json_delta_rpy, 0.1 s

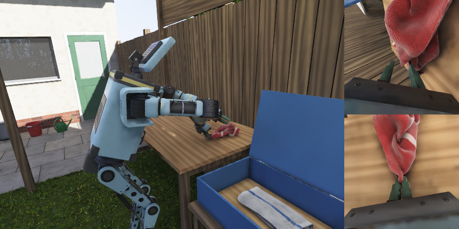R 546 -63 223, 49 10 -87, 20 -98 0, 5. L 761 -5 277, 60 -65 -47, 11 65 -75, 39. Base. Camera -134 -1177 776, 34 90 -28, 93 -37 -6

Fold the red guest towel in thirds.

{"left": {"position": {"x": 0.3, "y": -0.2, "z": -1.1}, "rotation": {"roll": 0.1, "pitch": -0.1, "yaw": 0.1}}}
